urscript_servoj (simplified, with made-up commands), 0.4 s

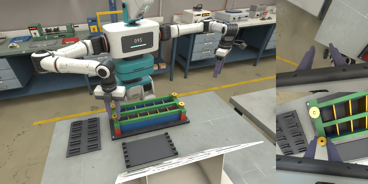R joints 99 57 -97 111 -85 89 -94, 429 -264 934, 0 0 -100, 54 84 0, 30. L joints 107 76 -97 105 97 -98 -125, 409 410 981, 0 0 -100, 43 -90 0, 50. Torso joints 345. Base. Camera 976 -356 1464, -75 31 -59, 41 91 -4
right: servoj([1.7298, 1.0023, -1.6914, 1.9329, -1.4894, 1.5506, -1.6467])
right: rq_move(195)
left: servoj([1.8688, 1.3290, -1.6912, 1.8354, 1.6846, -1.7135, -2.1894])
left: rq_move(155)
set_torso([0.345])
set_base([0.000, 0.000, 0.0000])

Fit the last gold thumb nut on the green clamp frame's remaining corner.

right: servoj([1.7101, 1.0033, -1.6987, 1.9355, -1.5084, 1.5311, -1.6449])
right: rq_move(255)
set_base([0.000, 0.000, -0.0001])
